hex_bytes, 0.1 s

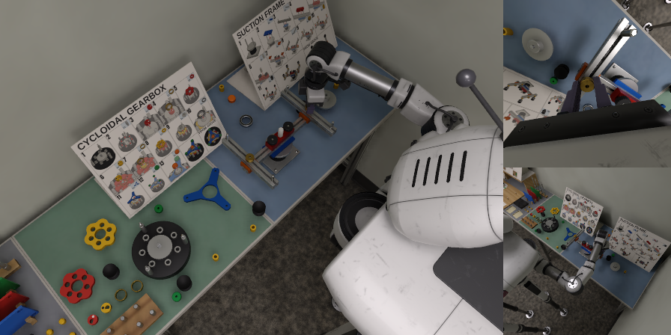R 195 1072 762, 0 100 0, 2 0 -100, 25. Base. Camera 1227, 1 89 45, 100 -1 0

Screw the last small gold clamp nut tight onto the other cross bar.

8008008007FF7FEAA5FFF800800800
